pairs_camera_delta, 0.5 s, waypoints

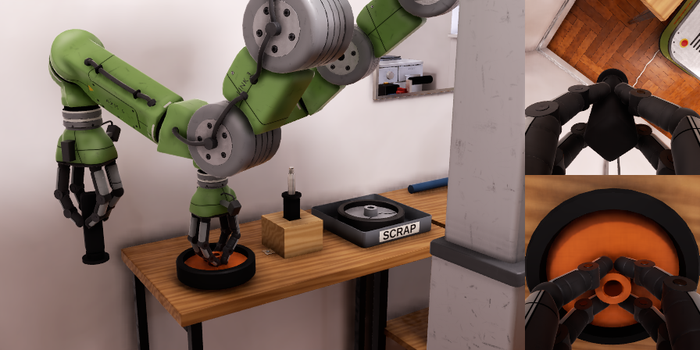R -94 162 1264, 2 96 27, -81 17 -56, 0, tips 19 -7 148, 18 10 148, -18 11 148, -18 -10 148. L -279 67 1027, 2 96 27, 93 9 -37, 2, tips 18 9 146, 18 -10 146, -18 -10 146, -18 9 145. Base. Camera 1274, -2 -96 -27

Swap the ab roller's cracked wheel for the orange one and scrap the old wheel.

R: position x=+4 y=-63 z=-13 grip=-1 thumb thumb_x=-1 thumb_y=+16 thumb_z=-8 index index_x=+0 index_y=-21 index_z=-11 middle middle_x=+0 middle_y=-22 middle_z=-11 ring ring_x=+0 ring_y=+22 ring_z=-11 | L: position x=+0 y=+0 z=+0 grip=-2 thumb thumb_x=-3 thumb_y=-24 thumb_z=-14 index index_x=+4 index_y=+34 index_z=-21 middle middle_x=+4 middle_y=+34 middle_z=-23 ring ring_x=+4 ring_y=-31 ring_z=-19 | base forward=+0 left=+0 turn_left=+0.0
